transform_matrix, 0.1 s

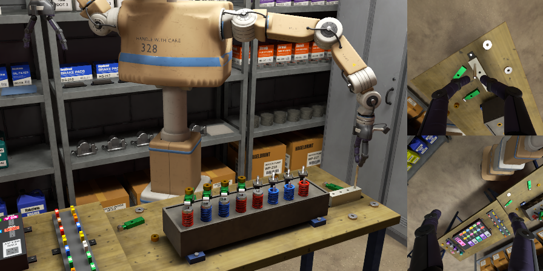R 311 -354 1363, 0 0 -100, 0 100 0, 126, tips 0 -74 146, 0 74 147. L 86 728 957, 0 0 -100, 98 21 0, 18, tips 0 18 146, 0 -17 147. Base. Camera 1574 528 1582, -91 -23 -35, -25 97 0
right matrix: -1.000 0.001 -0.002 0.311 0.001 1.000 0.000 -0.354 0.002 0.000 -1.000 1.363; gripper: 0.126; thumb: 0.000 -0.074 0.146; index: 0.000 0.074 0.147
left matrix: -0.209 0.978 0.001 0.086 0.978 0.209 -0.002 0.728 -0.002 0.000 -1.000 0.957; gripper: 0.018; thumb: 0.000 0.018 0.146; index: 0.000 -0.017 0.147
base: 0.000 0.000 0.000

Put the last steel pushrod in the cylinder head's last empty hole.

right matrix: -1.000 0.001 -0.002 0.312 0.001 1.000 0.000 -0.354 0.002 0.000 -1.000 1.362
left matrix: -0.209 0.978 0.001 0.086 0.978 0.209 0.000 0.728 -0.001 0.001 -1.000 0.944; index: 0.000 -0.017 0.146
